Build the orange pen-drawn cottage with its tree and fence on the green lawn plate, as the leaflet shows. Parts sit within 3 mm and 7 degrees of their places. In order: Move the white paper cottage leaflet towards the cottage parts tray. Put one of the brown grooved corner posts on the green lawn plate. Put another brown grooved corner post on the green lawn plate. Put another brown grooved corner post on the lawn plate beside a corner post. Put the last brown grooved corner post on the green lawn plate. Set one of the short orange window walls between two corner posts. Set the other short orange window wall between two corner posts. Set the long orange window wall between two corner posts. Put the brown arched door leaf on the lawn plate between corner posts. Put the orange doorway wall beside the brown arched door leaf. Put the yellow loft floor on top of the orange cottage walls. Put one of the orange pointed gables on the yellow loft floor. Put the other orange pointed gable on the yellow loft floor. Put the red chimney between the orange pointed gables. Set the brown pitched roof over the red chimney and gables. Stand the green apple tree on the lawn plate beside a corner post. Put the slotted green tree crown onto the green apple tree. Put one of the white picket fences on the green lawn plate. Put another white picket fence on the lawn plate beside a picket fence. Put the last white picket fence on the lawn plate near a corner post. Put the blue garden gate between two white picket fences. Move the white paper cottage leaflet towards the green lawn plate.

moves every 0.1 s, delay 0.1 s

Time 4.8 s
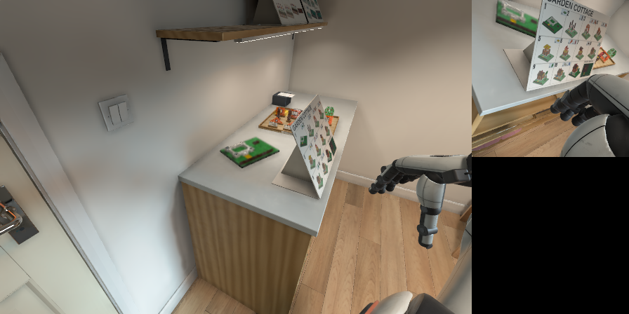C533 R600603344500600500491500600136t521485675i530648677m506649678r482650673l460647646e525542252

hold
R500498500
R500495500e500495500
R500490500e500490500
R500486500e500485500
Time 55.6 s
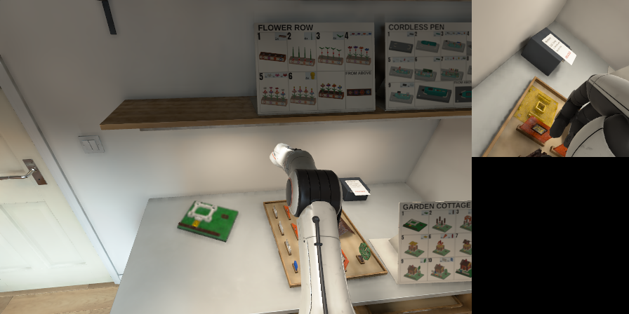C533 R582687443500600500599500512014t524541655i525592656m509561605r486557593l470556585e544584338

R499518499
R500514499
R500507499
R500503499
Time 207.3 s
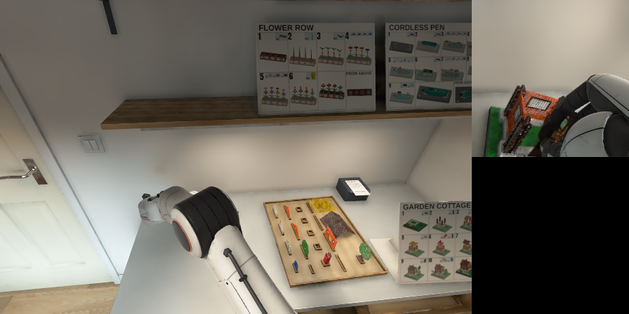C533 R458694425509596527568474569000t523572671i532589677m507545638r487547596l472549586e490581318

R501500499
R501500499
hold
R502501500
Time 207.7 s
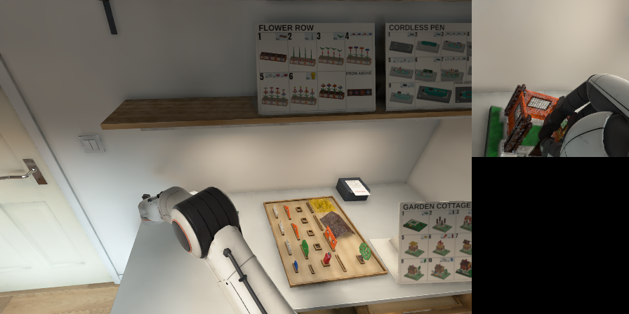C533 R458695425509596527568474569000t524572671i532589677m507545638r487547596l472549586e490582318

R502500499
R501498498
R501499499
hold
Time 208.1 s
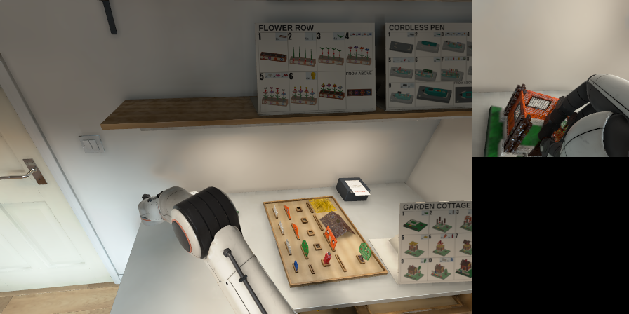C533 R458694424509596527568474569000t523572671i532589677m507545638r487547596l472549586e490582318

R502500500
hold
R501501499
hold
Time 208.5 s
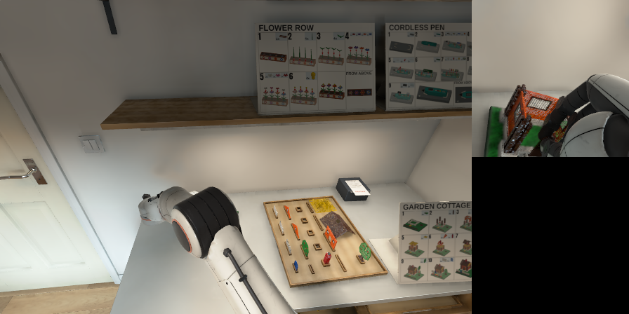C533 R458695425509596527568474569000t524572671i532589677m507545638r487547596l472549586e490582318

R500499498
hold
hold
R501500499
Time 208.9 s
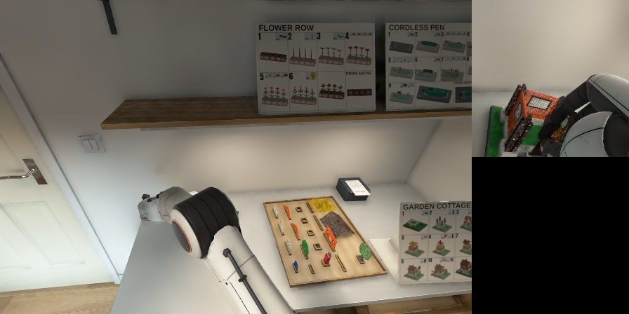C533 R458695424509596527568474569000t524572671i532589677m507545638r487547596l472549586e490582318

hold
R501501499
R501500499
R500499499
